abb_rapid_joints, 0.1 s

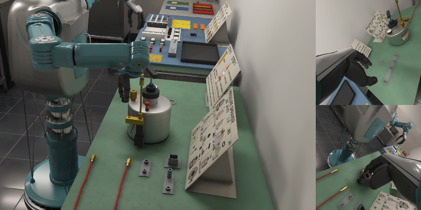R joints 101 69 -92 79 128 -100 -98, 417 -401 331, -1 1 -100, -38 93 1, 19, tips 16 30 124, 24 63 125, 6 64 125. L joints 123 102 -94 138 98 -72 8, 336 337 384, 0 0 -100, -87 50 0, 39, tips 15 -20 124, 23 -74 126, 6 -74 125. Torso joints 322. Base. Camera 598 -1424 868, -5 88 -48, 99 10 6
T_ROB_R: MoveAbsJ [101.2,69.3,-92.0,79.0,128.4,-100.1,-98.1], vmax, fine, tool0;
T_ROB_R: g_MoveTo 19.1;
T_ROB_R: Set_thumb [15.9,29.6,123.9];
T_ROB_R: Set_index [24.2,62.8,125.4];
T_ROB_R: Set_middle [5.8,64.5,124.6];
T_ROB_L: MoveAbsJ [123.4,102.2,-94.1,137.9,98.0,-72.3,8.1], vmax, fine, tool0;
T_ROB_L: g_MoveTo 39.2;
T_ROB_L: Set_thumb [15.4,-20.0,124.4];
T_ROB_L: Set_index [23.3,-74.0,125.5];
T_ROB_L: Set_middle [6.4,-74.3,125.3];
Set_torso [322.2];
Set_base [0.0,0.0,0.0];

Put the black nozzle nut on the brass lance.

T_ROB_R: MoveAbsJ [103.9,61.3,-94.3,76.8,128.4,-107.0,-106.6], vmax, fine, tool0;
T_ROB_R: g_MoveTo 4.5;
T_ROB_R: Set_thumb [16.4,39.9,121.0];
T_ROB_R: Set_index [23.0,57.0,123.6];
T_ROB_R: Set_middle [5.6,60.4,123.4];
T_ROB_L: MoveAbsJ [123.3,102.2,-94.2,137.9,98.0,-72.2,8.0], vmax, fine, tool0;
T_ROB_L: g_MoveTo 39.6;
T_ROB_L: Set_thumb [15.3,-20.1,124.4];
T_ROB_L: Set_index [23.3,-74.1,125.5];
T_ROB_L: Set_middle [6.4,-74.4,125.3];
Set_base [0.2,-0.1,0.0];
